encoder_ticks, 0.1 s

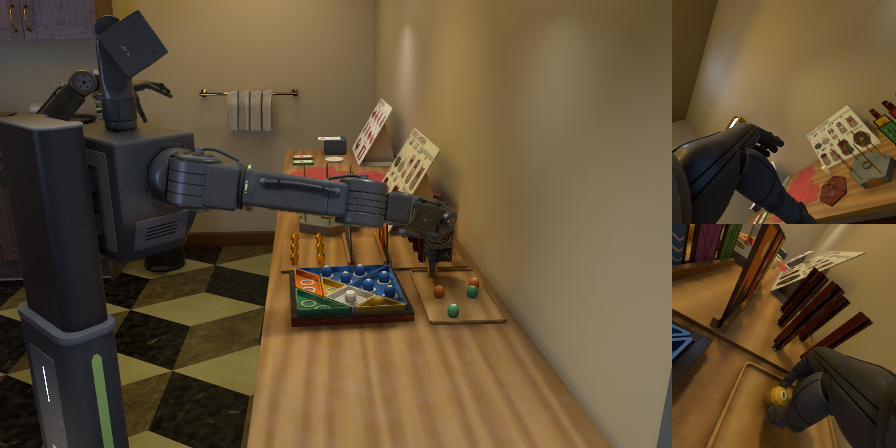R joints 78 45 -100 51 118 -35 -36, 669 -339 25, 4 3 -100, 88 47 5, 13, tips 12 21 105, 12 57 106, 6 37 62, -8 34 55, -18 33 50. L joints 141 114 -98 119 106 -58 -11, 397 430 397, 61 -22 -76, -72 26 -64, 81, tips 13 10 103, 18 -89 104, 3 -90 105, -11 -90 102, -24 -88 86. Torso joints 685. Base. Camera -541 -1108 606, 70 64 -31, 67 -74 0
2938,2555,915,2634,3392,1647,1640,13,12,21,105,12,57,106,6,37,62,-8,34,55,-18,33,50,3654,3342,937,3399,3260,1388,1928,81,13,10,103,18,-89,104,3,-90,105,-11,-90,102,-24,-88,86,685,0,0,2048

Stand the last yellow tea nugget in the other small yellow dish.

2938,2555,915,2633,3392,1646,1640,0,13,27,104,13,50,104,6,37,61,-8,34,55,-17,33,49,3654,3342,937,3399,3260,1388,1928,81,13,10,103,18,-89,104,3,-90,105,-11,-90,102,-24,-88,86,685,0,0,2048
